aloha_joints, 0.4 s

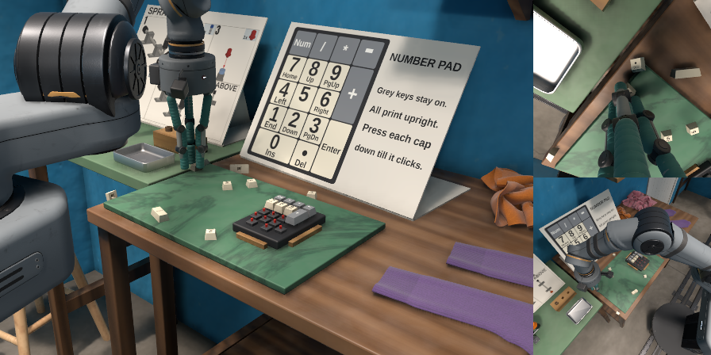R joints 21 -42 52 76 -16 60 -62, 631 104 813, 0 0 -100, 92 -40 0, 17. Torso joints 701. Camera -237 -482 1197, 83 41 -37, 44 -90 1
[0.365, -0.727, 0.915, 1.328, -0.284, 1.049, -1.082, 0.14, 0.701]

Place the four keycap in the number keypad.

[0.400, -0.739, 0.811, 1.391, -0.296, 1.105, -1.134, 0.11, 0.701]
